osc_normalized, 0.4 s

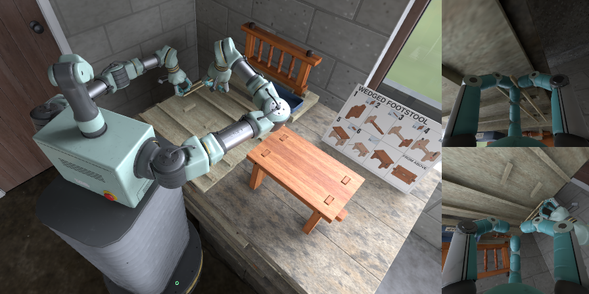R 555 -137 1059, 30 28 -91, 36 85 38, 22, tips 0 -19 133, 16 9 133, -17 10 133. L 689 114 829, 11 -20 -97, 38 91 -14, 8, tips 0 13 132, 10 -7 131, -9 -6 131. Base. Camera -303 -501 1790, 58 23 -78, 39 -92 2

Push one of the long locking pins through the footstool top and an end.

[0.000, 0.000, 0.000, 0.000, 0.000, 0.000, 0.69, 0.000, 0.000, 0.000, 0.000, 0.000, 0.000, 0.000, 0.000, 0.000, -0.004, -0.002, 0.097, 0.000, 0.000, 0.000, 1.00, 0.000, 0.000, 0.000, 0.000, 0.000, 0.000, -0.001, 0.007, 0.003, 0.000, 0.000, 0.000]
